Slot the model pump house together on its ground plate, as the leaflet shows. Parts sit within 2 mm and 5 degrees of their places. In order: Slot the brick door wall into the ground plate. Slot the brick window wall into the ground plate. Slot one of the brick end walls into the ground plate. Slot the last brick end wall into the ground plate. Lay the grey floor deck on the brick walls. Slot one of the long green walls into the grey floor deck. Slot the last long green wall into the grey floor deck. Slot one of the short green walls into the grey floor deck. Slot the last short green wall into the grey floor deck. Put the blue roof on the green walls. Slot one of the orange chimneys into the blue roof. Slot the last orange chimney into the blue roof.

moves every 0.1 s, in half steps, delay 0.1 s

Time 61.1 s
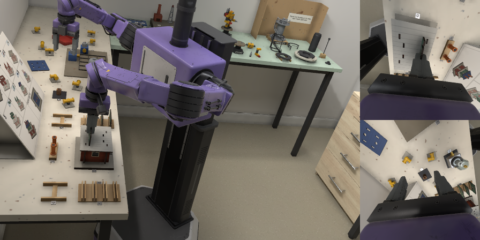C532 R410675624500600500599500487070e452657686 L460692515497600499402497478003e526619465

L497502498500500496500
hold
L498500499
hold
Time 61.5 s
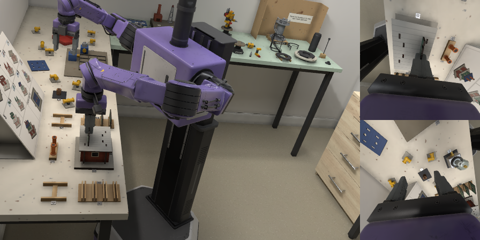C532 R410675624500600500599500487070e452657686 L460692515500600500402500479003e525619466

hold
hold
L500500500500500500512
hold
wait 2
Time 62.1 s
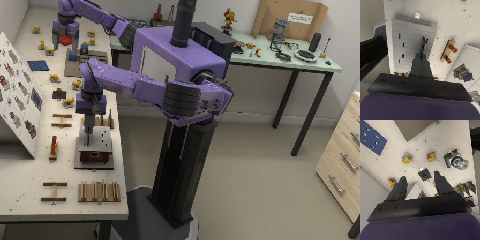C532 R410675624500600500599500487070e452657686 L459692515500600500402500479003e525619466

hold
hold
L500498500
L500482500
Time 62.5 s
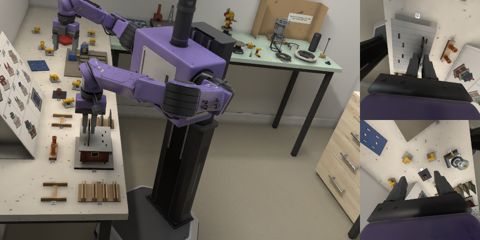C532 R410675624500600500599500487070e452657686 L459692515500600500402500478015e525619466

L500464500e506488501
L501444503e509478505
L500438512e506472510
L498448531
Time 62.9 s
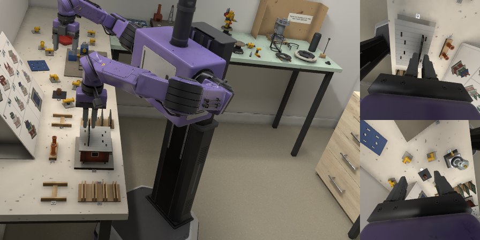C532 R410675624500600500599500487070e452657686 L459683515500600500402500478015e527615467

L495470555
L494498578
L492518593e442494543
L490530603e434502549
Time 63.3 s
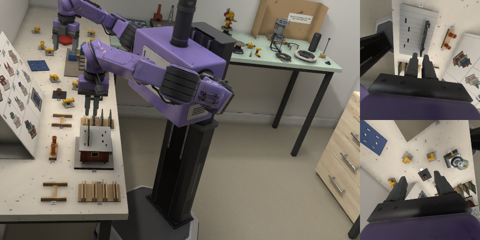C532 R410675624500600500599500487070e452657686 L458681528500600499402500478015e520611473

L489534610e431504559
L490534612e432504564
L492534609e436506569
L492536600e444512564
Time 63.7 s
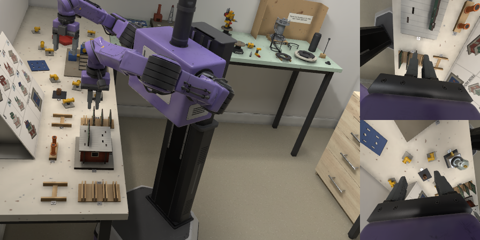C532 R410675624500600500599500487070e452657686 L456687549500600499402500478015e507612485

L493542584
R500498500 L494554561
L496566539
L498568520
